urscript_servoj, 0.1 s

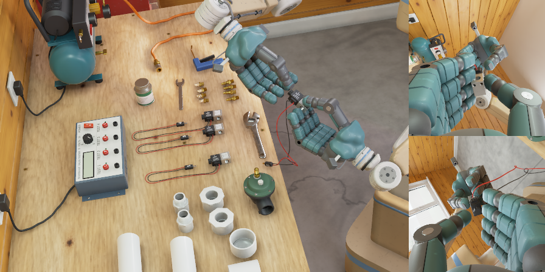R joints 35 46 78 -79 102 -54, 553 -273 1220, 1 81 -58, -24 -56 -79, 18, tips 0 -24 180, 43 20 184, 14 20 184, -14 20 184, -43 20 184. L joints 46 -9 26 118 -84 49, 564 -193 1171, -3 -90 43, -24 42 87, 12, tips 0 25 180, 43 -14 183, 14 -14 183, -14 -14 183, -43 -14 183. Torso joints 689. Camera 1689 514 2359, -52 -51 -69, -61 78 -11
servoj([0.6155, 0.7999, 1.3669, -1.3846, 1.7873, -0.9479]) # right
rq_move(225) # right
set_thumb([0.000, -0.024, 0.180]) # right
set_index([0.043, 0.020, 0.184]) # right
set_middle([0.014, 0.020, 0.184]) # right
set_ring([-0.014, 0.020, 0.184]) # right
set_little([-0.043, 0.020, 0.184]) # right
servoj([0.8108, -0.1591, 0.4545, 2.0620, -1.4696, 0.8583]) # left
rq_move(235) # left
set_thumb([0.000, 0.025, 0.180]) # left
set_index([0.043, -0.014, 0.183]) # left
set_middle([0.014, -0.014, 0.183]) # left
set_ring([-0.014, -0.014, 0.183]) # left
set_little([-0.043, -0.014, 0.183]) # left
set_torso([0.689])

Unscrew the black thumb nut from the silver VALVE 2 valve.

servoj([0.6467, 0.7713, 1.2993, -1.3872, 1.8333, -0.5537]) # right
set_thumb([0.000, -0.023, 0.180]) # right
set_index([0.043, 0.020, 0.183]) # right
set_middle([0.014, 0.020, 0.183]) # right
set_ring([-0.014, 0.020, 0.183]) # right
set_little([-0.043, 0.020, 0.183]) # right
rq_move(255) # left
set_thumb([0.000, 0.002, 0.171]) # left
set_index([0.043, -0.004, 0.179]) # left
set_middle([0.014, -0.002, 0.178]) # left
set_ring([-0.014, 0.001, 0.176]) # left
set_little([-0.043, -0.004, 0.179]) # left
